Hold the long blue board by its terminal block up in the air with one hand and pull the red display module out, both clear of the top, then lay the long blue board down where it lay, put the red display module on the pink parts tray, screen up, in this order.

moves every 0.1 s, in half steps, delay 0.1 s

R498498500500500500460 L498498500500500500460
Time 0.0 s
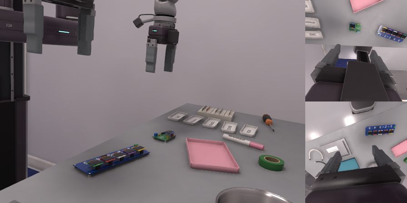C511 R462508370501600500555500584094e419400393 L508520457500600500445500417094e475402473

R498502502502504500460 L496500499500500500460
R501506506504508501460 L495504497500500500460
R504514511506516501481 L494508493500500500464
R508520517511524502500 L493512487500502500500
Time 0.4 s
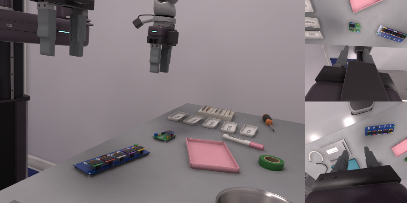C511 R462509370500600502558498581037e419401393 L507520457500600500445500417032e475403473

R508526521515530501500 L492516483
R511528522516534501500 L490520480
R511528522516534501500 L487524476500502500500
R513528522517534503500 L486528472500504498500
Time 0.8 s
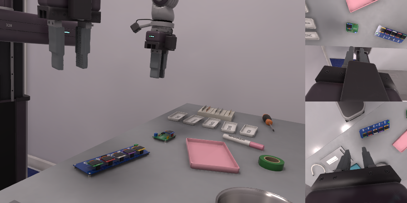C511 R465515375500599512575492566036e423405390 L506525453500600501444500417019e476405470

R513528522517536503500 L486530470498504498500
R513528522515536501500 L485532468498504500500
R513528522515534501500 L485532466
R513528524516534501500 L485532466500502500500
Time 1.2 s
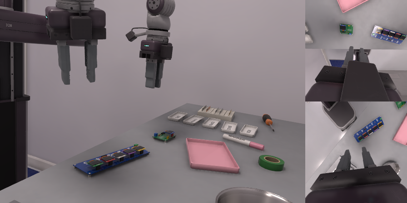C511 R468521379503597523590487543036e427410387 L503532446500600501442500419019e477410464

R513528522516534501500 L485532468500504500500
R513530522516536501500 L483534469498504500500
R515528521516536501500 L485534466498504498500
R515528521516536501500 L485534468
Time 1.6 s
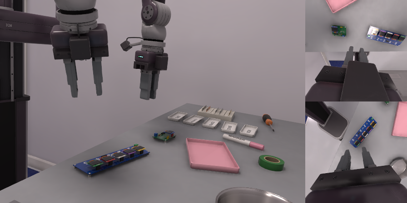C511 R471528384508594533598485517036e431416385 L500539439500600501440500420019e478416457

R515528521516534501500 L486534470500504500500
R515526521516534501500 L486534470
R515526521517536503500 L486536470498502500500
R514528519516536501500 L486538474498502500500
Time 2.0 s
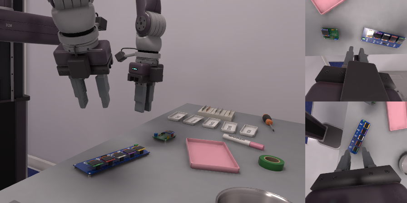C511 R475534388516590541599487489036e433422383 L497547432500600501438501422019e478424450

R514528519515534501500 L489538478
R515528521515534501500 L490538480498502498500
R517528521516536501500 L490534484
R516526519516536501500 L494530489500502500500
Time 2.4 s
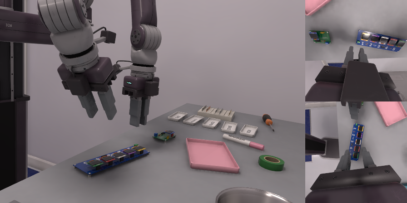C511 R478541392526585546593491463036e435429381 L495556427500600500437500423019e478432445

R514524518515534501500 L497526495
R514524518515530501500 L498522498
R509520514513524501500 L498516500498500498500
R506512511508518500500 L498512500
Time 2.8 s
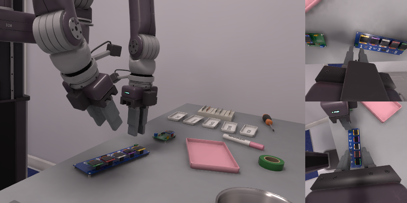C511 R482547396536580548581499442036e437436381 L495562426500600501436500423019e479437443

R503506505504512499500 L498506500
hold
hold
hold
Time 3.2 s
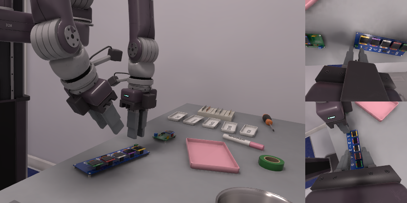C511 R482548396539579548577500436036e437438381 L495563426500600500436500423019e479439442

R498498502
hold
R497496505 L498496502
hold
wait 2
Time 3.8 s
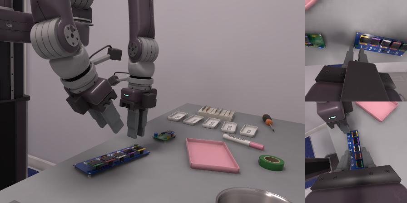C511 R482548397539579548577500436036e437437381 L495563426500600500436500423019e479439442

L498516500
L498530500502502500500
L498532500
L500524500500500500500
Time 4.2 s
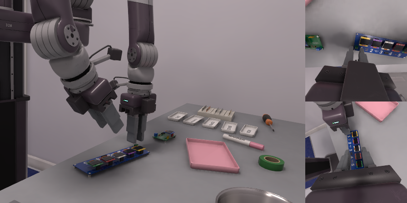C511 R482548397539579548577500436036e437438381 L494567426500600501436501424019e479442441

L498516500
L498508502
L498504502
hold
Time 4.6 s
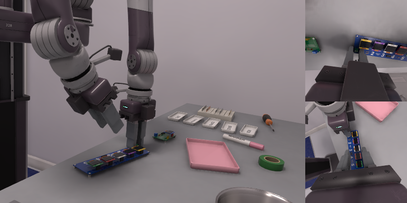C511 R482548397539579548577500436036e437437381 L495570425500600501436500423019e480446441

hold
L498498500500500500481
hold
hold
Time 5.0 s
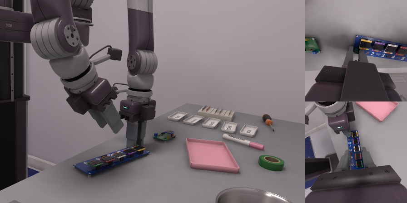C511 R482548397539579548577500436036e437437381 L495571425500600501436500423009e480446441

hold
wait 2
L498484502
L498470502
L498456500
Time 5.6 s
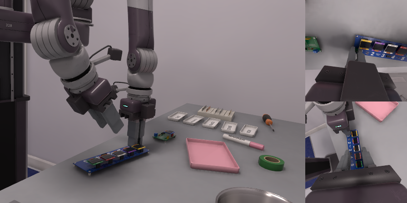C511 R482548397539579548577500436036e437438381 L494569426500600501436500423009e480445441

L498448502
L500452500
L498466502
L498482502
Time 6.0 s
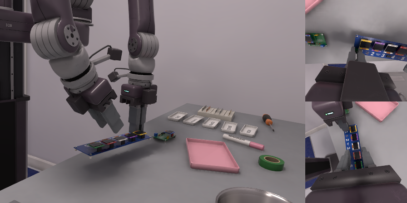C511 R482548397539579548577500436036e437438381 L495559426500600501436501423009e478436443

hold
hold
hold
R495506503
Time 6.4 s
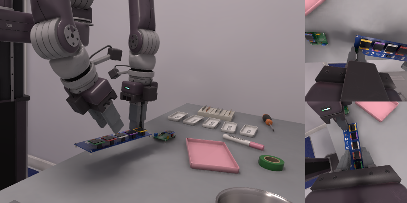C511 R482548397539579548577500436036e437438381 L495558426500600501436501423009e478435443

R493514504498500500500
R494520501
R496522501
R498520502
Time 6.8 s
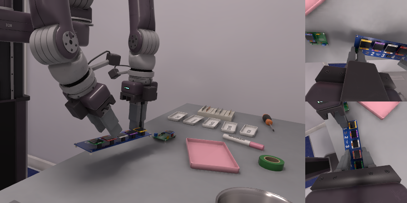C511 R481551397539579547577500436036e437440381 L495558426500600501436501423009e478435443

R500516502
R500510500
R498504500
hold
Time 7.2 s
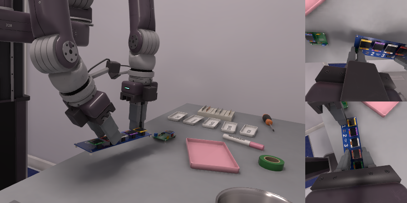C511 R482555397539579547577500436036e438443381 L495558426500600501436501423009e478435443

R498500502
hold
R498498502500498500464
hold
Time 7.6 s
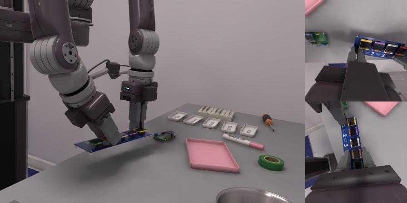C511 R482555397539579547577500437036e438444381 L495558426500600501436501423009e478435443

L498498500
hold
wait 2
R498494500496500499500
R498490500493500497500
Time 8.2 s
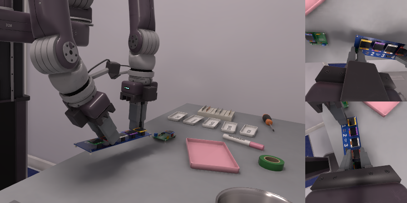C511 R481555397538579547578500437026e438444381 L495558425500600501436500423009e478435443

R498488500502500491500 L498498502500500500500
R498490500510500488500
R498494500500500498500 L498500502
R500496500484502512500
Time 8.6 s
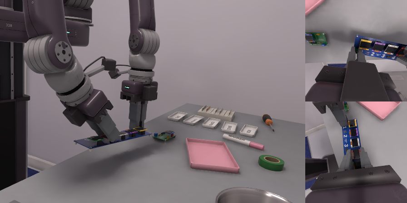C511 R481553397542576549578497437026e437443380 L495558425500600500436500423009e478434443

R501498504475502519500
R499498504477500517500
R498496502494500501500
R498496498514500487500
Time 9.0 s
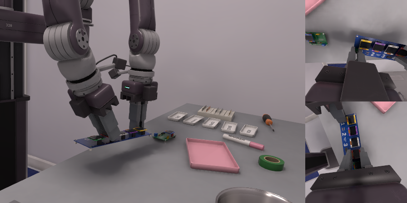C511 R482553397534587536578496437026e439438386 L495558426500600500436499423009e478434443

R497496496522498479500
R497496496520498479500
R498496500503500495500
R498496502486502511500
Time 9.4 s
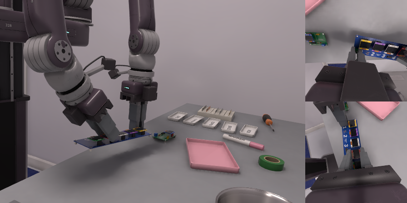C511 R481553397543576548578495437026e436443381 L495558425500600500436500423009e478434443

R499498506475502519500
R499498504477502517500
R500496500495500503500
R500496498514498487500
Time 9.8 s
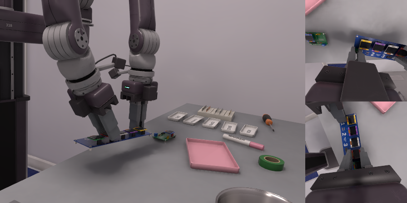C511 R482553398534587535577495437026e439438386 L495558426500600499436499423009e478434443

R497496496524498479500
R497494496522500479500
R498496500503500493500
R499496504484502512500
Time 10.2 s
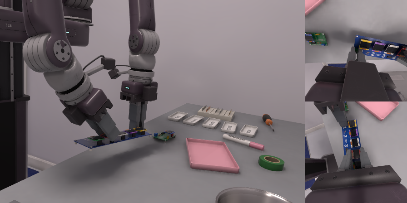C511 R481553397544576548577495437026e436443381 L495558425500600500436500423009e478434443

R499498506475502519500
R499498504477500517500
R500496500494500501500
R498496498514498487500
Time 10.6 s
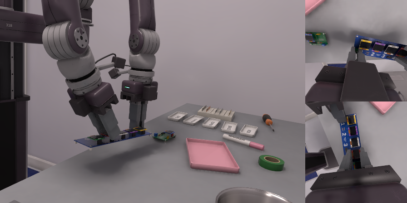C511 R482553398535587535578494437026e438438387 L495558426500600500436499423009e478434443

R497494496524498479500
R497492496523500481500
R498494500503500495500
R499498504484502512500
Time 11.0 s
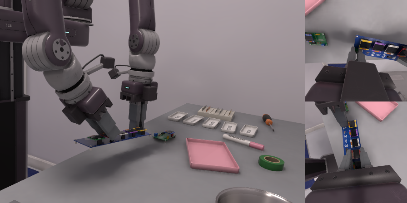C511 R481552397544576547577494437026e436442381 L495558425500600500436500423009e478434443

R499498506475502519500
R499498504477502517500
R500496500496500503500
R498496498516498487500
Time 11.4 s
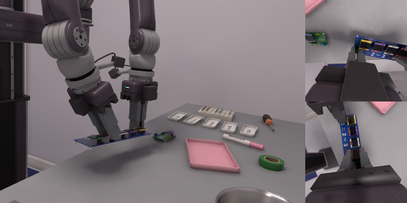C511 R482552398535587534577493437026e438437387 L495558426500600499436499423009e478434443

R497494496524498479500
R497492496521500481500
R498494500503500495500
R499498504484500512500
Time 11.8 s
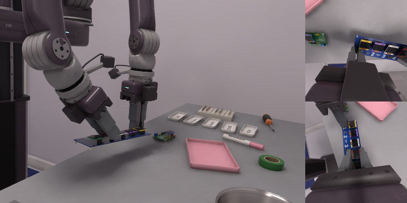C511 R481552397544576547577494437026e435442381 L495558425500600500436500423009e478434443

R499498506475502519500
R499498504479502519500
R500496500496500503500
R498498498512498489500
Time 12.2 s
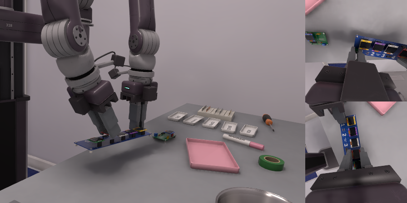C511 R482552398535587535578494437026e438437387 L495558426500600501436500423009e478435443

R496496499512500489500
R496496501505500495500
R498496502
L498498502
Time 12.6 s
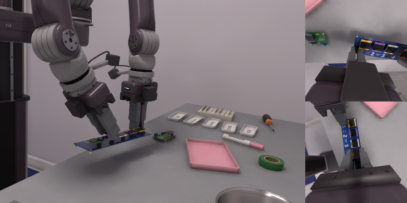C511 R481551397540582541577493437026e436439384 L495558425500600501436501423009e478435443

hold
hold
hold
hold
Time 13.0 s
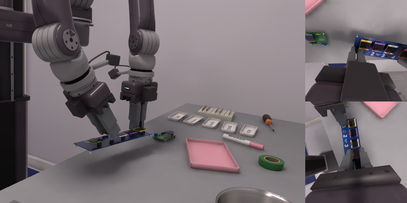C511 R481551397540582541578493437026e436439384 L495558426500600501436500423009e478435443

R498498500
hold
R498498500
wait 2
R498492500 L498504500
R498486502 L498512500
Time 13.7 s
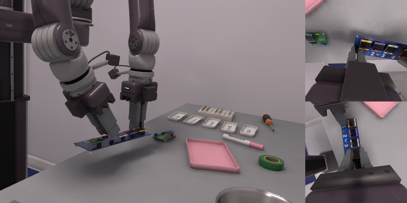C511 R481551397540582541578493437026e436439384 L495558425500600501436500423009e478435443

R498486502 L498524500500500502500
R498488502 L500532500
R498490500 L498536502502500502500
R498490500 L498534500
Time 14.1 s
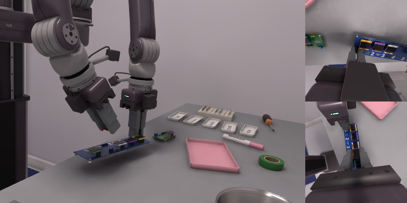C511 R481549397540582541577493437026e436436384 L495564425499600502436500423009e479440442

L498528500
L498518500500500500500
R498498502 L498510502
L498506502
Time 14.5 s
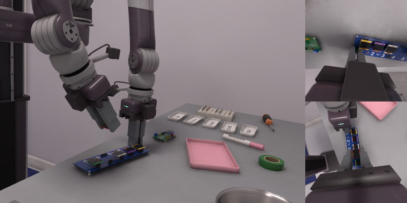C511 R481548397540582541577493437026e435435384 L495570425498600503436501423009e480446441

hold
L498498500500500500510
hold
hold
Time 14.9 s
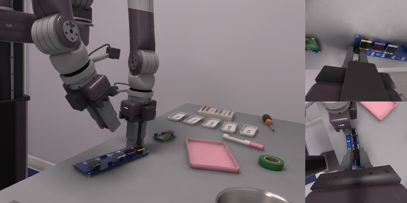C511 R481548397540582541578493437026e435435385 L494570425498600503436501423019e480447440

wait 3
R509500506502506500500 L498480502
R523500514502512500500 L499458504
R539502522502520500500 L500436518
R555502527502526500500 L502422538
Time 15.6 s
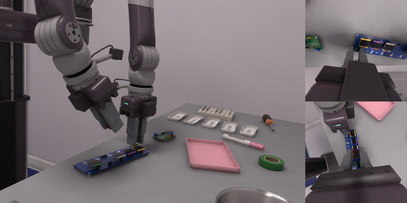C511 R484548398542582540575494434026e436436386 L494566425498600503436501423019e479443441

R566504533502532498500 L504430567
R573504536502536498500 L507444591500500502540
R575504535502536498500 L507454603502500502540
R575502535502536498500 L507456603502500500536
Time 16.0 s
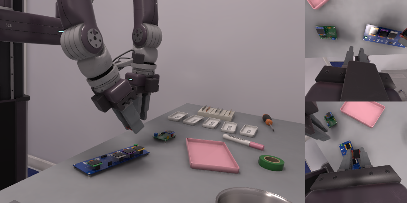C511 R497550404550581531559496419026e441439395 L495552438498600502436500423024e480428451

R574502533502538498500 L507456603
R572504534502538498500 L507454601
R572504534502536498500 L504456599
R574502531502536498500 L505458591
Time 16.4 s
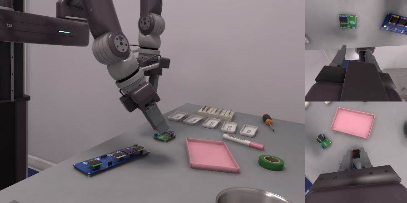C511 R513551412557580519535497406026e445445406 L497543459498600502436500423060e483417466

R574502531502538498500 L505468571
R572504534502536498500 L502478549
R570506532504536497500 L499488525
R567508529504534497500e504580540 Le501498504
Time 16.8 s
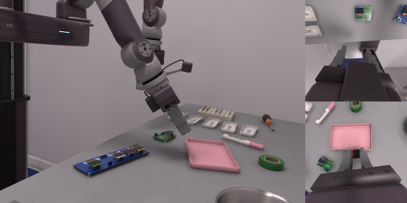C511 R529553419560580505510498400026e448454416 L499536475498600502436500423060e483411478

R559522527502530498500
R550536522502526498500
R530536514501516496500
R509530504499506496500e504546507 Le504502499
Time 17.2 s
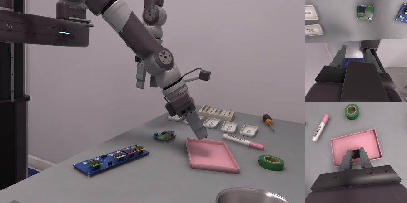C511 R542558426560580493487501401026e450472423 L499536475498600503436501423060e482410479

R500516500
hold
hold
hold
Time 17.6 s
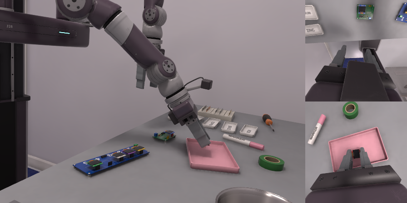C511 R543562426561579491485501401026e451478424 L499536475498600503436501423060e483410479

hold
hold
R496496499
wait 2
L496498499
R496498499
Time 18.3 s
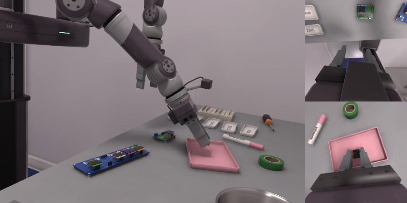C511 R543562426561579491485501401026e451478424 L499536475498600503436501423060e483410479

L498498498
R496500499
R492504502
R493512504500502500500
R495520503
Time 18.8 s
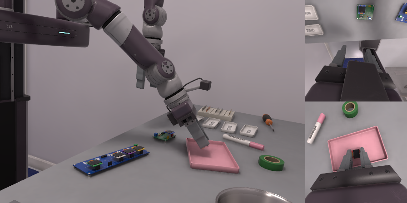C511 R543563426561579491484501401026e450478424 L499536475498600503436501423060e483410479

R494522501
R496518499e504514499 Le504502499
R498512498
R498508498
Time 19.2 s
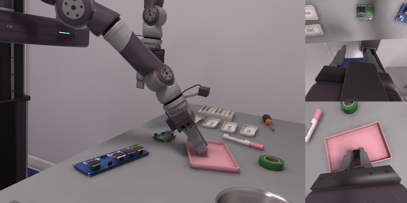C511 R542568427560579490484500401026e450482425 L499536475498600503436501423060e483410479

R498502498
hold
R496500499500500500512
hold
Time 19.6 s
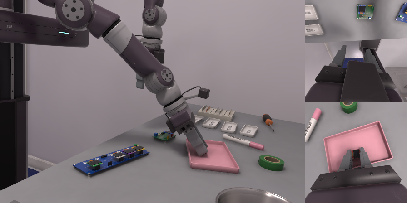C511 R543569427561579490484500401026e451484425 L499536475498600503436501423060e483410479

hold
hold
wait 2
R496482501
R494464499
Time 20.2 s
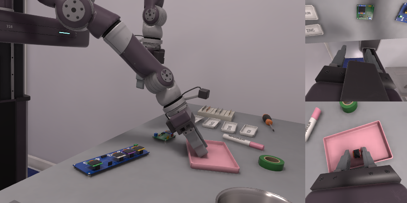C511 R543569426561579490484500401038e451484425 L499536475498600503436501423060e483410479

R487440499
R477426499
R461426498
R446438497500500502522
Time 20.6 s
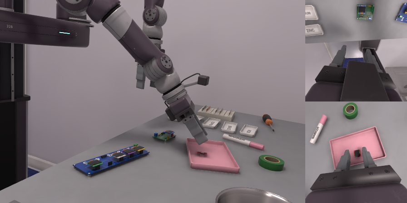C511 R541558426561579490484500401038e449472425 L499536475498600503436501423060e483410479

R450454496
R465472497
R481486498
hold
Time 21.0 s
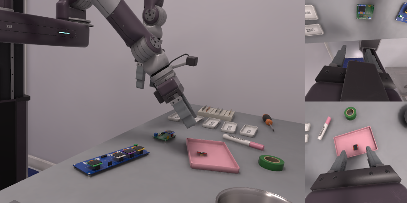C511 R532548426561579491484501401060e442459424 L498536475498600503436501423060e483410479

hold
hold
hold
R496498499
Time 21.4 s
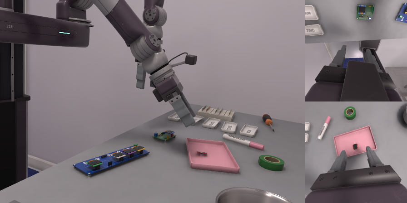C511 R531548426560579490484500401060e442459424 L499536475498600503436501423060e483410479

hold
hold
hold
hold
